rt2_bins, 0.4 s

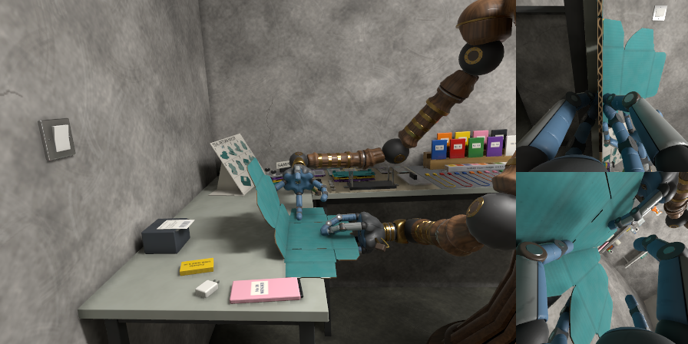R 722 -120 890, 1 96 -30, -1 30 96, 149, tips 0 -81 180, 87 0 179, 0 87 179, -88 0 179. L 636 -2 800, 100 3 0, -2 71 71, 9, tips 0 14 179, 15 -1 179, 1 -15 178, -13 1 178. Base. Camera 701 992 1236, 14 -97 -21, -99 -13 -8

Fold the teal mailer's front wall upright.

0 128 128 126 128 128 128 36 128 124 127 128 128 128 128 128 128 128 128 128 106 123 129 128 128 128 187 128 146 128 145 128 128 128 111 129 110 127 129 128 128 128
